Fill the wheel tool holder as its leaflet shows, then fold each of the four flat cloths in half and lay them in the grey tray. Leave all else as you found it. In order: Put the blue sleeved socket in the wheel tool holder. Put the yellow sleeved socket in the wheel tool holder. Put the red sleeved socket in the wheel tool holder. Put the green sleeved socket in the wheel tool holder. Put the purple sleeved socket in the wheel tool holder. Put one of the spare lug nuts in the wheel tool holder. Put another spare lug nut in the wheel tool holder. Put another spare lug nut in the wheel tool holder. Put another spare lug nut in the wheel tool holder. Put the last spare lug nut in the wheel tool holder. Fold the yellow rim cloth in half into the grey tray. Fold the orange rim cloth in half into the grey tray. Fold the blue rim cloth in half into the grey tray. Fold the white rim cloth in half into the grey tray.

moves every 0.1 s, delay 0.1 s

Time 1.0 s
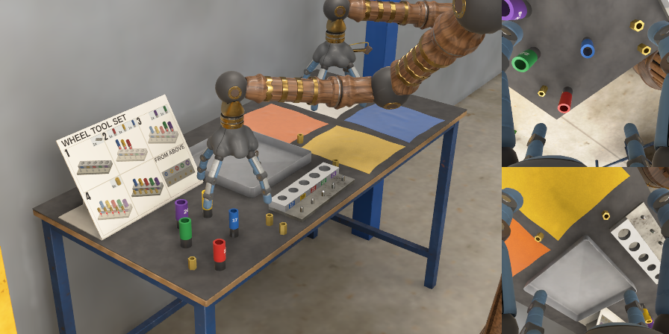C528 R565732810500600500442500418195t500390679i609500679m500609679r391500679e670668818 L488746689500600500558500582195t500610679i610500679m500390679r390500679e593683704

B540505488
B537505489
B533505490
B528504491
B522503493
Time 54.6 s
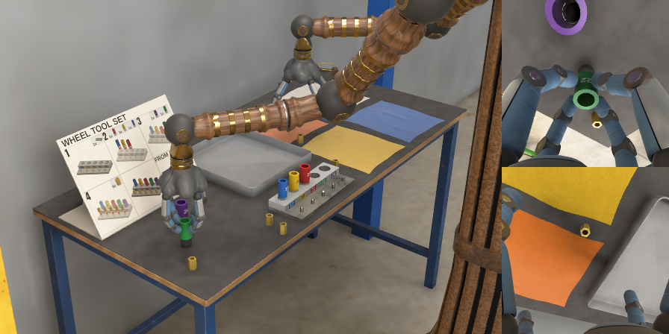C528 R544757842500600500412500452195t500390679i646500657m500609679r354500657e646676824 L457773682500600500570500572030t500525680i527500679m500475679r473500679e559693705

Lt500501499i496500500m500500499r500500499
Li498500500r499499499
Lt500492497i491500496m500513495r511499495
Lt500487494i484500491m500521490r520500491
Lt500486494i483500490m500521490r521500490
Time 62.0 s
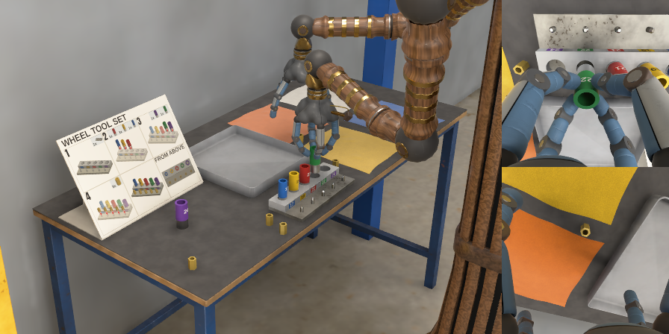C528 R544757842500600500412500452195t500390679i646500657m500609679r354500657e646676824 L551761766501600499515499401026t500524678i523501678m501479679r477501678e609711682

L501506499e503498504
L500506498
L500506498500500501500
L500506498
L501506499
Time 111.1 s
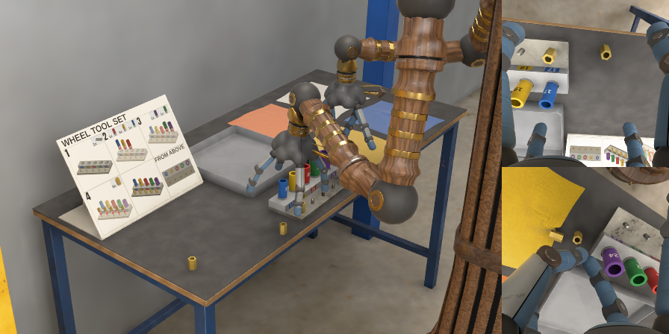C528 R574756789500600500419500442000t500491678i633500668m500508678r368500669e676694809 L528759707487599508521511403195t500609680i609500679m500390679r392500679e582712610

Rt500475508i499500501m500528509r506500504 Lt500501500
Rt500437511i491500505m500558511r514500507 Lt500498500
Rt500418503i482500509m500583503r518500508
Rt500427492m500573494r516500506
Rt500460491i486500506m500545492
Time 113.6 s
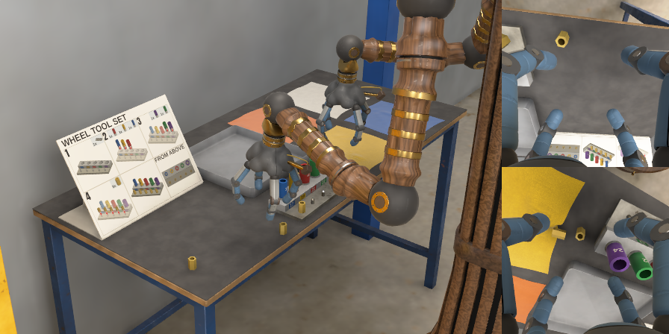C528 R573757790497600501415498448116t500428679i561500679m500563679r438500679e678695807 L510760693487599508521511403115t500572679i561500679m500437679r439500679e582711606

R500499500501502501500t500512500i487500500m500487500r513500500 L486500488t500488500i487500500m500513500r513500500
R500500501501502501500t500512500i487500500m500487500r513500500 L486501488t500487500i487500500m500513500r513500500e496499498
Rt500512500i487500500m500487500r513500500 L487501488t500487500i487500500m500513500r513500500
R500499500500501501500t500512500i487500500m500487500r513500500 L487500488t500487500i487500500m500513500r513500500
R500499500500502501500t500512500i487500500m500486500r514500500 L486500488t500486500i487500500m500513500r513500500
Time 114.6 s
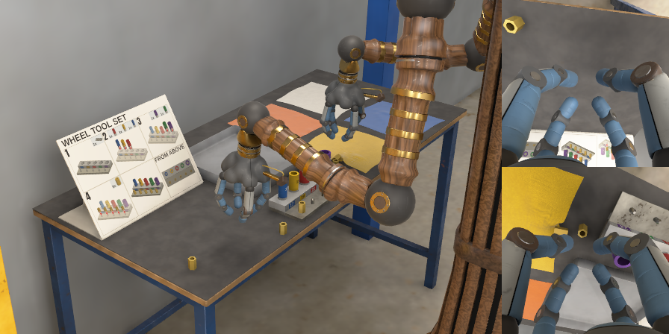C528 R572757792494600503411496454042t500467679i527500679m500528679r473500679e679696806 L494761680487599508521511403040t500531679i527500679m500471679r473500679e579710606

R500499500500502501500t500504497i491500496m500490496r510500496 L487500489t500496500i499500500m500502500r501500500
R500500501500502501500t500504500i500500501m500499500r501500500 L487500489t500494499i496500498m500504498r504500498
R500500501501502501500t500504500i497500499m500497499r503500499 L487500488t500492498i492500496m500508496r508500496e493498499
R501500501501502501500t500506498i493500496m500493496r507500496 L486500488t500501501i503500501m500497501r497500501
R501499500500502501500t500501501i503500501m500503502r497500502 L486501487t500502501i502500501m500498501r498500501
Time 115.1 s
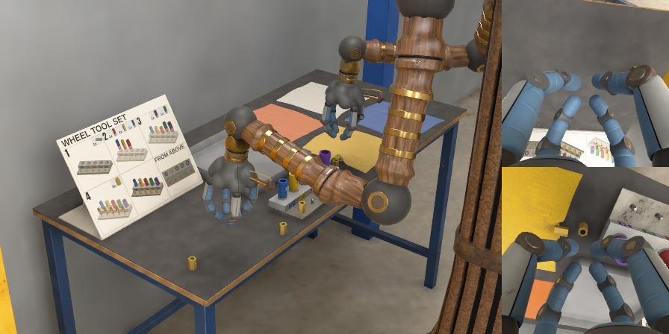C528 R572757792492600504410494457028t500474678i522500678m500521677r479500677e680697805 L486762674487599508521511403025t500525677i520500676m500480676r480500676e577710606

R500499500500502502500t500501500i499500500m500499500r501500500 L487500488t500498499i497500499m500503499r503500499
R500499501t500497502i506500503m500507503r493500503 L487500488t500500501i504500502m500496502r496500502
R501500501501501501500t500499501i504500502 L487500489
R500500501501502501500 L486500488
R500500501500502501500r498500501 L486500488
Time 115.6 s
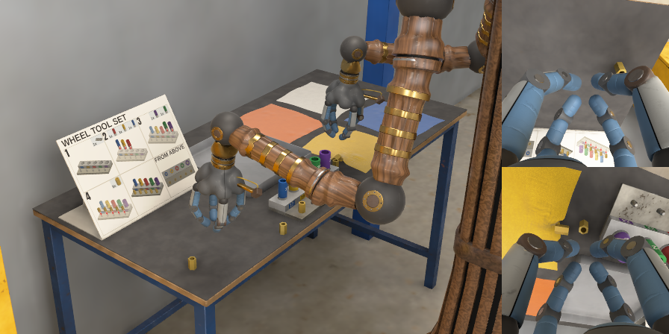C528 R571757793490599505409493460029t500475678i523500678m500523678r477500678e681697804 L478762667487599508521511403029t500525678i523500678m500477678r477500678e573709605

R501500501500502501500 L487500488
R501500501 L487500488
R501499501501502501500 L487500488
R500499501 L487500488
R500500500500502501500 L487502489
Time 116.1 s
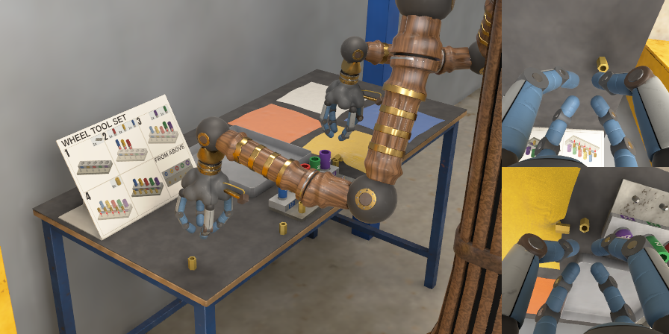C528 R571757793488599506407491463030t500475679i525500679m500525678r475500679e682698803 L470763661487599508521511403032t500526679i525500679m500474679r475500679e569707603

L488505490
R501500501500501501500 L491509491
R501500501501502501500 L495513494
R501500501501502501500 L498514497
R501499501500501501500 L500513499
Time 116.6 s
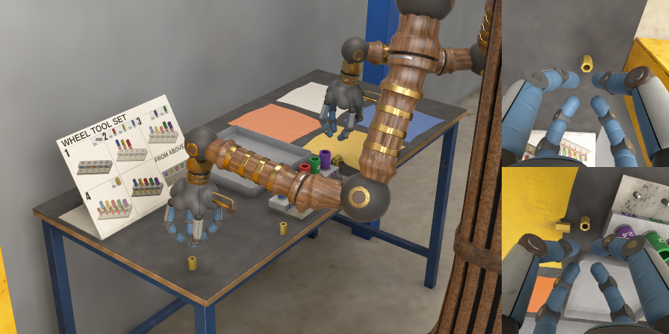C528 R570757794487599506407490466030t500475679i525500679m500525678r475500679e682699802 L464766656487599508521511403032t500526679i525500679m500474679r475500679e565705601

R501499500500501501500 L501511500
R501500500 L502507500
L502504500
hold
hold
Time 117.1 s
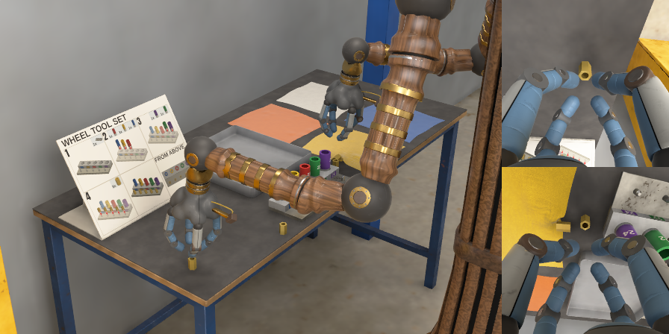C528 R570757794486599507406489468030t500475679i525500679m500525678r475500679e683699802 L463773655487599508521511403032t500526679i525500679m500474679r475500679e566706602

L501499500
R501499500
hold
hold
R501500501 L502499500
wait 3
L502500500
L502502500
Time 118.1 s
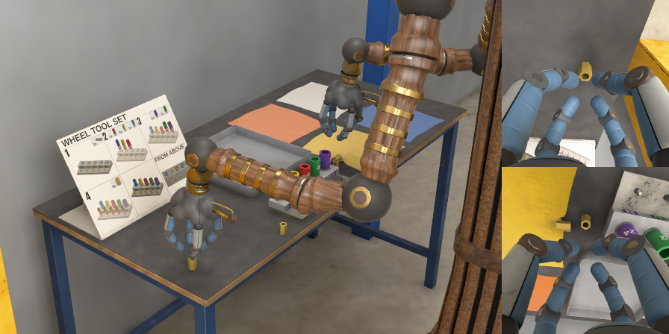C528 R570758794486599507406489467030t500475679i525500679m500525678r475500679e683699802 L463773656487599508521511403032t500526679i525500679m500474679r475500679e566706602

L501505500
L501507500
L501509500
L501510500
L502511500
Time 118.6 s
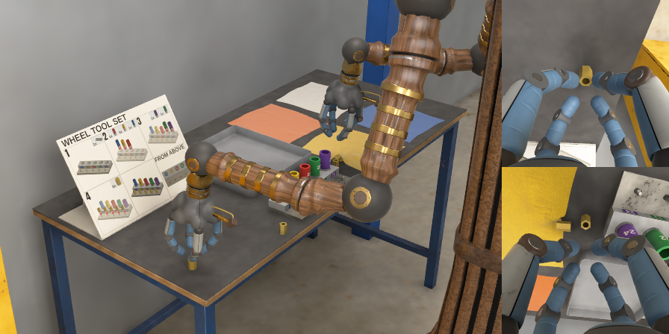C528 R570758794486599507406489467030t500475679i525500679m500525678r475500679e683699802 L464777656487599508521511403032t500526679i525500679m500474679r475500679e566706603

L502511500
L501509500e501503505
L501508500
L501505500
L501503500
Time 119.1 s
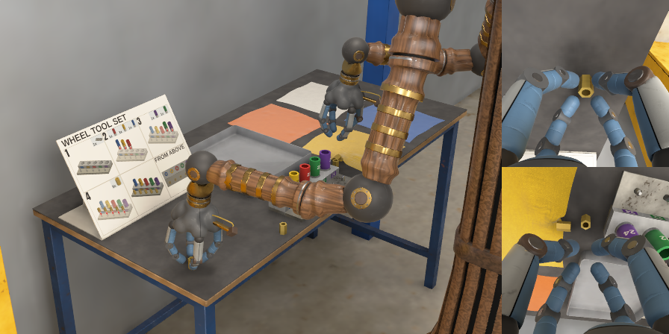C528 R570758794486599507406489467030t500475679i525500679m500525678r475500679e683699802 L464783656487599508521511403032t500526679i525500679m500474679r475500679e567707605

hold
hold
hold
Lt500494500i495500500m500505500r505500500
Lt500490500m500510500
Lt500495500i495500500m500505500r505500500
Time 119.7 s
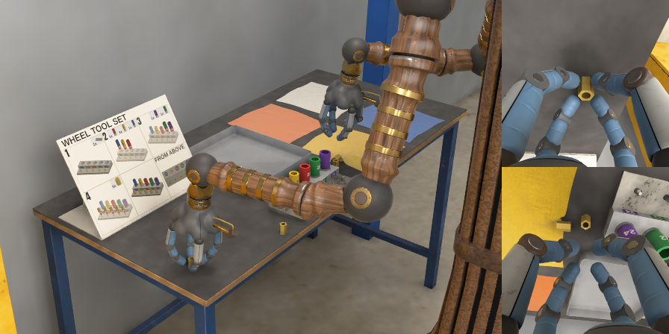C528 R570757794486599507406489467030t500475679i525500679m500525678r475500679e683699802 L464784656487599508521511403027t500523679i523500679m500476679r477500679e567707605

Lt500500499i495500500m500506500r505500500
Lt500502500i495500500m500501500r505500500
Lt500496499i497500498m500505498r503500498
Lt500491497i492500495m500509495r508500495
Lt500488494i487499491m500514491r513500491
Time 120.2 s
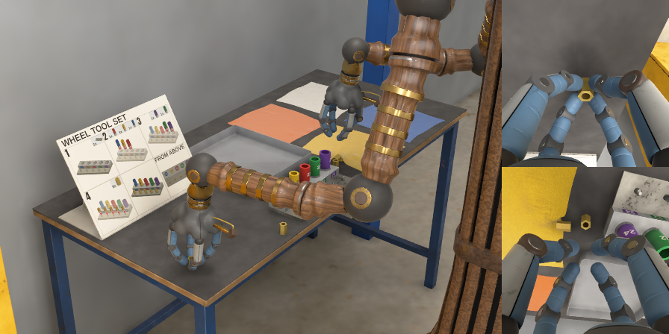C528 R570758794486599507406489467030t500475679i525500679m500525678r475500679e683699802 L464784656487599508521511403017t500519679i519500679m500482679r482500679e567707605

Lm500514491
Li488499493m500514492r512501493
Lm500513493
hold
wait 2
L501495500
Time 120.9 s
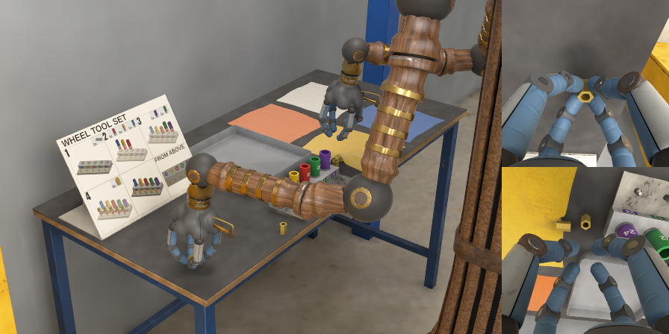C528 R570757794486599507406489467030t500475679i525500679m500525678r475500679e683699802 L464784656487599508521511403014t500517678i517500677m500483678r483499677e567707605

L502489499
L502482499
L501477500501500500500
L503473502
L506471504
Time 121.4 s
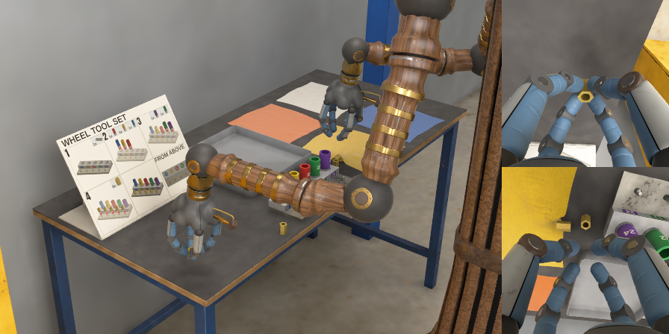C528 R570758794486599507406489467030t500475679i525500679m500525678r475500679e683699802 L464776656486599509521512403014t500517678i517500677m500483678r483499677e567707603

L514477510t500490495i489498494m501513493r511502494
L522487516e512506508
L527494520
L528498520
L528499520499501499500
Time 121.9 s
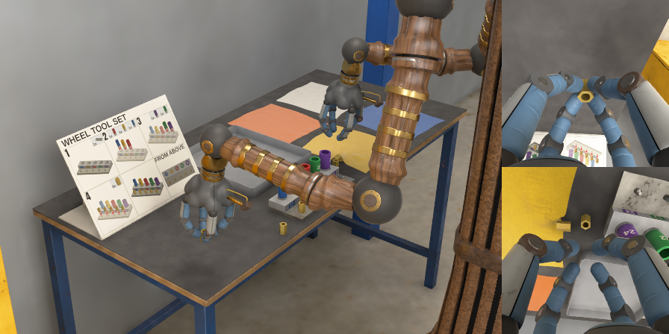C528 R570758794486599507406489467030t500475679i525500679m500525678r475500679e683699802 L474767663486599509521512403014t500517678i518500677m500483678r483499677e572708604

L528499520
L528500521
L527500520500501499500
L527499520
L528499520499501498500t500489494r510501495
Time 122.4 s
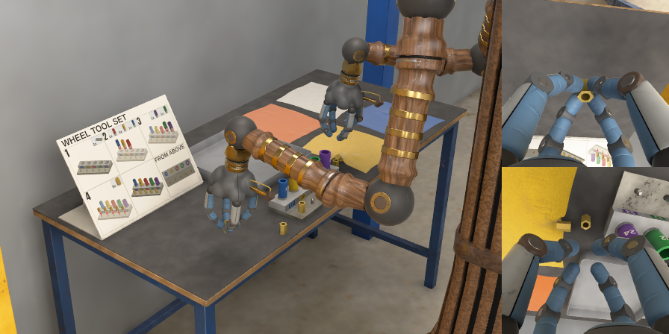C528 R570758794486599507406489467030t500475679i525500679m500525678r475500679e683699802 L488768675487599508520511403014t500517678i517500677m499483678r483499677e579710606

L528499520
L527499520500501499500
L527500519500501499500
L527499519500501499500e500501501
L528499520500502499500i490497495m503514493r510503495e499501502
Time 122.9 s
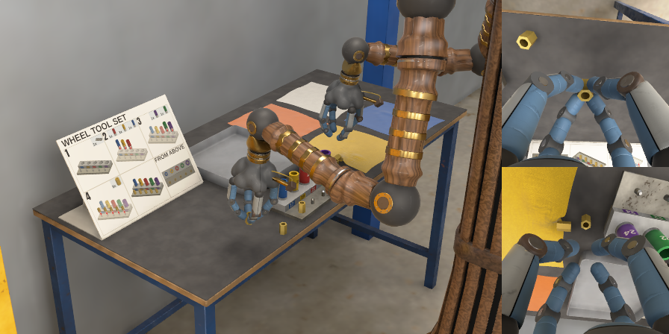C528 R570758794486599507406489467030t500475679i525500679m500525678r475500679e683699802 L503768686489599507518509402014t500517678i517500677m499483678r483498677e582711606

L528499521e500501505
L527500520500501499500e501502507
L527499520500501498500e500503507
L527499520
L527499520499501499500i490497495m504514492
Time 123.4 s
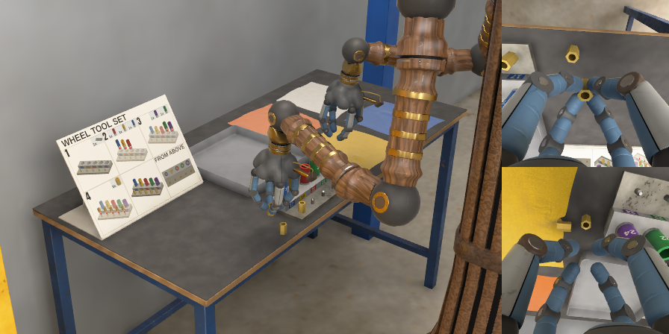C528 R570758794486599507406489467030t500475679i525500679m500525678r475500679e683699802 L518767698490599507516509402014t500517678i518500677m499483678r483498677e583711607

L527500520
L527500520500501499500
L526499520500501499500
L525499522500501499500
L522499525500501499500e499505520
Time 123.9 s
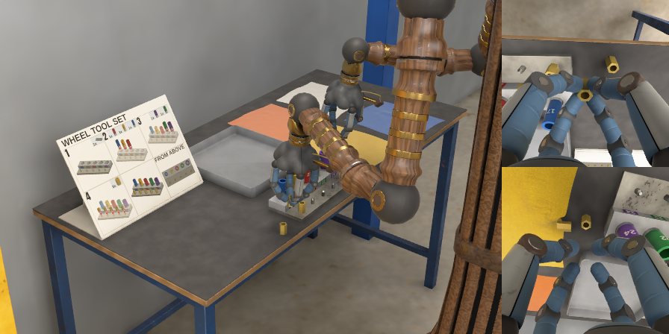C528 R570758794486599507406489467030t500475679i525500679m500525678r475500679e683699802 L532768710492599506515507401014t500517678i518500678m499483678r483498677e583713612

L520500526500501499500
L520499527500501499500t500489493i490496495m505514492r509503495
L520499526
L520500526
L519502525
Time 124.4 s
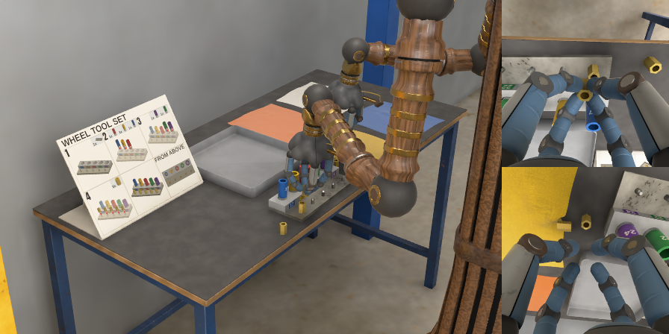C528 R570758795486599507406489467030t500475679i525500679m500525678r475500679e683699802 L543768725493600506514507401014t500516678i518500678m500483678r483498677e584716623

L514508519
L509513511
L504513504
L501510500
L500506498
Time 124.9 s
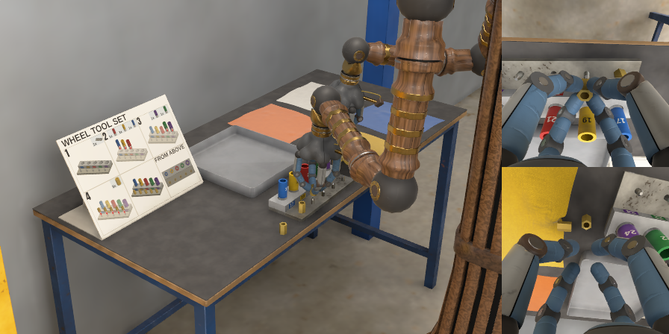C528 R570758795486599507406489467030t500475679i525500679m500525678r475500679e683699802 L548773732493600506514507401014t500516678i518500678m500483678r483498677e586717630

Lt500489494i490495495r508504496
hold
hold
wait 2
L499499498
hold
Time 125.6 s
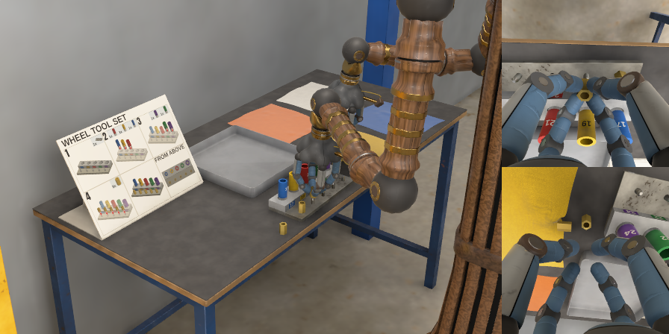C528 R570758795486599507406489467030t500475679i525500679m500525678r475500679e683699802 L548774732493600506514507401014t500516678i518500678m500483678r483498677e586717630

hold
hold
L501500499i490495494m505515491
L500501499500500499500
L500502499501500498500
L500503499502500497500
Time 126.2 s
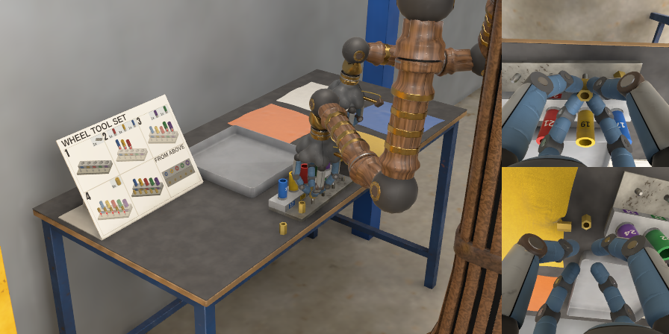C528 R570758795486599507406489467030t500475679i525500679m500525678r475500679e683699802 L548775732494600506514507401014t500516678i518500677m500483678r483498677e586717630

L500504498
L500504498501500499500
L500504499
L500505499m506515491r507504497
L501505499
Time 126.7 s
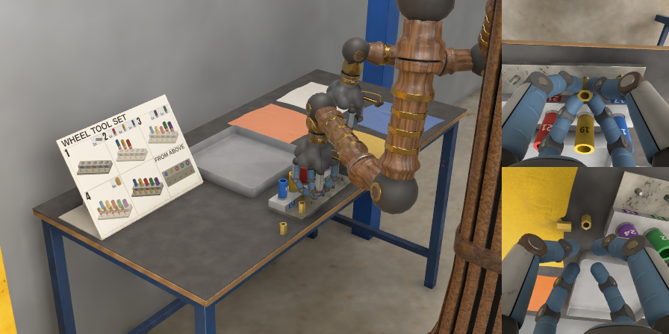C528 R570758794486599507406489467030t500475679i525500679m500525678r475500679e683699802 L548777732497600508514509401014t500516678i518500677m500483678r483498677e586717629

L501504499
L500503499
L500503499
L500502499
L500501499e497500502
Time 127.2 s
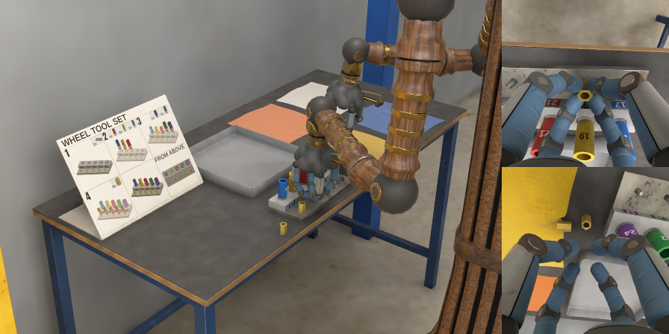C528 R570758795486599507406489467030t500475679i525500679m500525678r475500679e683699802 L548780732497600508514509401014t500516678i518500677m500483678r483498678e586717629

Le497500502
L501500499
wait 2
Lt500491495i492496496m504512493r505503497
Lt500497499i497499499m502504498r502501499
Lt500501500i501500500m500499500r499500500
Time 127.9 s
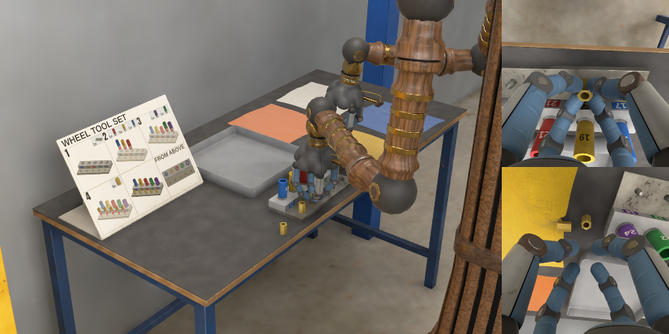C528 R570758795486599507406489467030t500475679i525500679m500525678r475500679e683699802 L548780732497600508514509401014t500516678i518500677m500482678r483498678e585717628

Lt500501500i501500500m500499500r499500500
Lt500502500i502500500m500498500r498501500
Lt500502500i502499500r498501500
Lm501498500r498500500
Lt500502500i501500500
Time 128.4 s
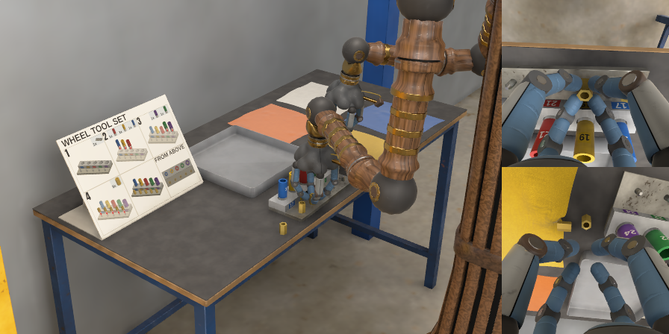C528 R570758795486599507406489467030t500475679i525500679m500525678r475500679e683699802 L548780732497600508514509401020t500519678i520500678m499480679r480499678e585717628

Lt500502500m500498500r498501500
Lt500502500i501500501r498501501
Lt500502500i502500501r498501501
hold
Lm500499500r499501500
Lt500503500i503500500m500497500r497501500
L500495499
L500490499
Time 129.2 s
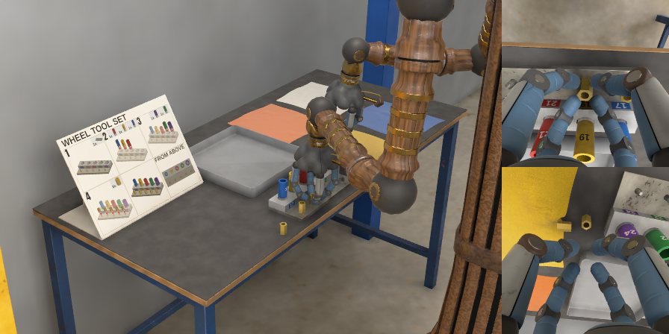C528 R570758795486599507406489467030t500475679i525500679m500525678r475500679e683699802 L548780732497600508514508401029t500524678i524500679m500476678r476500679e585717628

L501485499
L500482497
L495482490
L489484484
L485491478499501500500
